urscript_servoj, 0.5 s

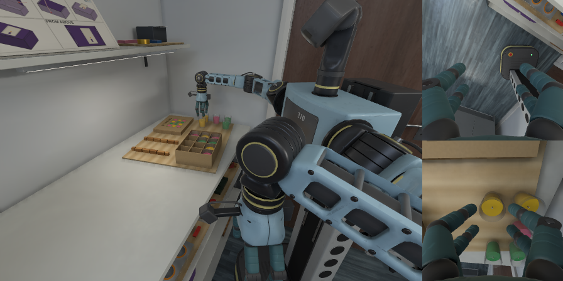R joints 54 86 -50 63 -94 92 -95, 382 -658 108, 0 0 -100, -33 -94 0, 44, tips 18 -30 131, 19 30 131, -19 30 131, -19 -30 131. L joints 122 90 -101 131 -76 105 -47, 331 330 209, 0 0 -100, 0 -100 0, 76, tips 19 46 131, 19 -46 131, -19 -46 131, -19 46 131. Torso joints 702. Base. Camera 423 534 555, -7 -87 -48, -100 8 1
servoj([0.9388, 1.5005, -0.8806, 1.0971, -1.6353, 1.6017, -1.6550]) # right
rq_move(156) # right
set_thumb([0.018, -0.030, 0.131]) # right
set_index([0.019, 0.030, 0.131]) # right
set_middle([-0.019, 0.030, 0.131]) # right
set_ring([-0.019, -0.030, 0.131]) # right
servoj([2.1262, 1.5624, -1.7622, 2.2823, -1.3207, 1.8403, -0.8178]) # left
rq_move(80) # left
set_thumb([0.019, 0.046, 0.131]) # left
set_index([0.019, -0.046, 0.131]) # left
set_middle([-0.019, -0.046, 0.131]) # left
set_ring([-0.019, 0.046, 0.131]) # left
set_torso([0.702])
set_base([0.000, 0.000, 0.0000])

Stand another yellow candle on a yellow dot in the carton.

servoj([0.8989, 1.4965, -0.9045, 1.0963, -1.6106, 1.5432, -1.6513]) # right
set_middle([-0.019, 0.029, 0.131]) # right
servoj([2.1259, 1.5612, -1.7624, 2.2812, -1.3215, 1.8396, -0.8181]) # left
rq_move(81) # left
set_middle([-0.019, -0.047, 0.132]) # left
set_ring([-0.019, 0.047, 0.131]) # left
